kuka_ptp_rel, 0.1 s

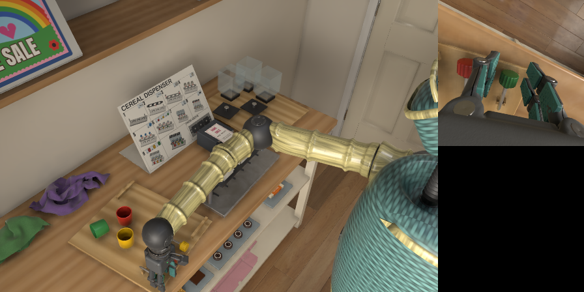R joints 84 -4 83 87 85 83 -95, 608 325 44, -1 -1 -100, -11 99 0, 48. Torso joints 692. Base. Camera 94 795 1229, 42 -61 -67, -81 -59 3

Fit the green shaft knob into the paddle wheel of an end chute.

PTP_REL {A1 0.00, A2 0.01, A3 -0.02, A4 0.07, A5 -0.02, A6 -0.02, A7 0.06}
